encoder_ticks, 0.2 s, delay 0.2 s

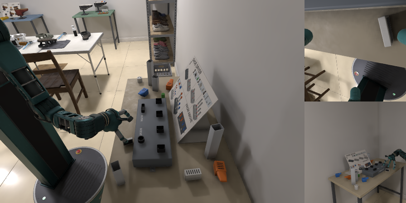R joints 16 19 86 68 -100 110, 489 55 86, 0 46 -89, -28 -85 -44, 129, tips 0 -73 153, 63 36 152, -63 36 153. Torso joints 668. Base. Camera 838 -426 689, -26 74 -62, 95 29 -6
2229,2261,3021,2820,913,3296,129,0,-73,153,63,36,152,-63,36,153,668,0,0,2048

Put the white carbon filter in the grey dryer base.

2210,2258,3073,2768,888,3238,101,0,-61,153,49,28,152,-49,28,153,668,0,0,2048
